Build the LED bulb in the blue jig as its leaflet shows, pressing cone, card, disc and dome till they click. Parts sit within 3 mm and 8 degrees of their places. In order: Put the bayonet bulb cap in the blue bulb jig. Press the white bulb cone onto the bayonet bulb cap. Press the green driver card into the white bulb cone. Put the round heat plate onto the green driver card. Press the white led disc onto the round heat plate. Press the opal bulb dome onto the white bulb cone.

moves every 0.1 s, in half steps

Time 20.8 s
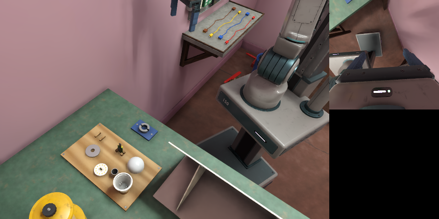C549 R525607452499600500448500585110e606527425

R500500500500500500496
R496506488500496500500
R488514470500492500489
R476524444500486500500
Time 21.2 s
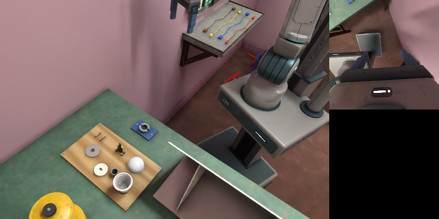C549 R523608449499600500445500584097e605527424

R466534421500480500491
R459540405500474500500
R456544400500474500492
R456544400500474500500
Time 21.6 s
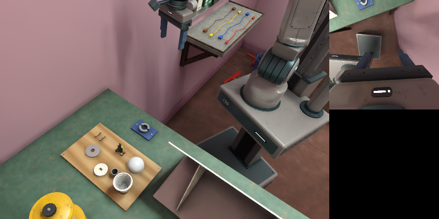C549 R515617430500600500432500573080e597528413

R458544401500474500491
R456542400500472500500
R457544398500472500491e455524432
R456544400499472502500e457528432
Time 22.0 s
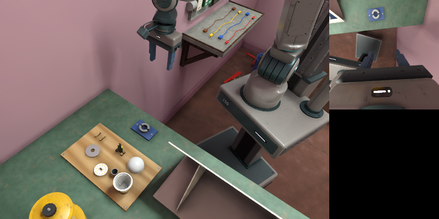C549 R507624412500600501420500560062e587532399

R456544400499474502491
R458544401498474499500
R456544400498474499492
R456544400500474500500
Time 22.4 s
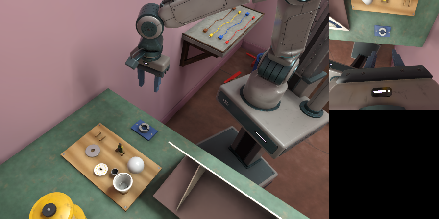C549 R497634389500600500409500542045e578539387

R458542401499474502495
R458544401499472502500
R456544400497472501500e458550446
R456544400498472499500
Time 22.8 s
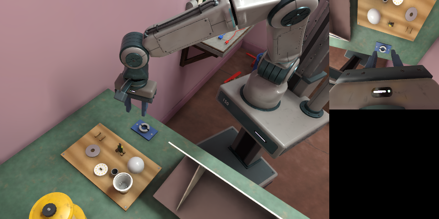C549 R488643369500600500403500524040e569548376

R457544398500474500500
R456544400500474500500
R456544400499474502500
R460540408497476501500
